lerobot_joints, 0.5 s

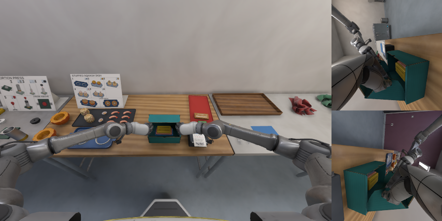R joints 35 56 -61 105 -95 14 82, 560 -86 1044, 79 27 -56, -32 95 0, 0, tips 17 43 133, 18 56 136, 7 48 67, -11 47 60. L joints 33 57 -61 105 -87 13 75, 560 102 1042, 79 -26 -56, 32 95 0, 0, tips 18 -46 134, 18 -59 135, 7 -49 68, -11 -47 60. Torso joints 924. Base. Head 0 46. Camera 136 0 1624, 70 0 -72, 0 -100 0
{"right_j1.pos": 34.5, "right_j2.pos": 55.8, "right_j3.pos": -60.9, "right_j4.pos": 105.0, "right_j5.pos": -94.6, "right_j6.pos": 13.8, "right_j7.pos": 82.3, "right_grip.pos": 0, "right_thumb_x.pos": 17.4, "right_thumb_y.pos": 43.3, "right_thumb_z.pos": 133.2, "right_index_x.pos": 17.8, "right_index_y.pos": 56.1, "right_index_z.pos": 135.5, "right_middle_x.pos": 6.8, "right_middle_y.pos": 48.4, "right_middle_z.pos": 67.5, "right_ring_x.pos": -10.7, "right_ring_y.pos": 46.8, "right_ring_z.pos": 60.4, "left_j1.pos": 33.0, "left_j2.pos": 57.4, "left_j3.pos": -60.8, "left_j4.pos": 104.8, "left_j5.pos": -87.5, "left_j6.pos": 13.1, "left_j7.pos": 74.5, "left_grip.pos": 0, "left_thumb_x.pos": 17.9, "left_thumb_y.pos": -46.3, "left_thumb_z.pos": 133.6, "left_index_x.pos": 17.5, "left_index_y.pos": -58.9, "left_index_z.pos": 135.5, "left_middle_x.pos": 7.3, "left_middle_y.pos": -48.8, "left_middle_z.pos": 67.6, "left_ring_x.pos": -10.7, "left_ring_y.pos": -46.9, "left_ring_z.pos": 60.1, "t1.pos": 923.9, "forward.pos": 0.0, "left.pos": 0.0, "turn_left.pos": 0.0, "pan.pos": -0.1, "tilt.pos": 45.8}

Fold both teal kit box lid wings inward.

{"right_j1.pos": 23.8, "right_j2.pos": 50.8, "right_j3.pos": -56.7, "right_j4.pos": 102.0, "right_j5.pos": -81.7, "right_j6.pos": 10.7, "right_j7.pos": 55.6, "right_grip.pos": 0, "right_thumb_x.pos": 21.2, "right_thumb_y.pos": 73.4, "right_thumb_z.pos": 118.6, "right_index_x.pos": 25.0, "right_index_y.pos": 24.2, "right_index_z.pos": 118.2, "right_middle_x.pos": 6.8, "right_middle_y.pos": 48.3, "right_middle_z.pos": 67.3, "right_ring_x.pos": -10.7, "right_ring_y.pos": 46.9, "right_ring_z.pos": 60.4, "left_j1.pos": 20.6, "left_j2.pos": 51.3, "left_j3.pos": -53.6, "left_j4.pos": 102.3, "left_j5.pos": -78.8, "left_j6.pos": 11.9, "left_j7.pos": 51.2, "left_grip.pos": 0, "left_thumb_x.pos": 20.9, "left_thumb_y.pos": -76.3, "left_thumb_z.pos": 118.6, "left_index_x.pos": 24.6, "left_index_y.pos": -26.5, "left_index_z.pos": 117.3, "left_middle_x.pos": 7.2, "left_middle_y.pos": -48.8, "left_middle_z.pos": 67.6, "left_ring_x.pos": -10.7, "left_ring_y.pos": -47.0, "left_ring_z.pos": 60.1, "t1.pos": 923.8, "forward.pos": -0.1, "left.pos": 0.1, "turn_left.pos": 0.0, "pan.pos": -0.2, "tilt.pos": 45.7}
